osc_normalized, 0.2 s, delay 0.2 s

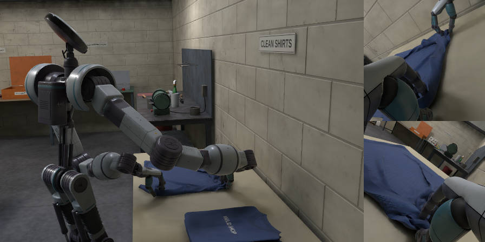R 479 -643 32, 13 23 -97, 48 83 26, 19, tips 22 39 153, 30 79 155, 6 78 154. L 192 -400 32, 21 -3 -98, -96 16 -21, 21, tips 22 -39 152, 30 -81 155, 6 -80 154. Base. Camera -1045 -1544 774, 77 60 -22, 61 -79 -3

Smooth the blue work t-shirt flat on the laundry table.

[0.000, 0.000, 0.000, 0.000, 0.000, 0.000, 0.38, 0.000, 0.011, 0.005, 0.001, -0.026, 0.009, 0.000, 0.000, 0.000, 0.000, 0.000, 0.000, 0.000, 0.000, 0.000, 0.38, 0.001, -0.007, -0.004, -0.004, 0.008, -0.004, 0.000, 0.000, 0.000, 0.000, 0.000, 0.000]
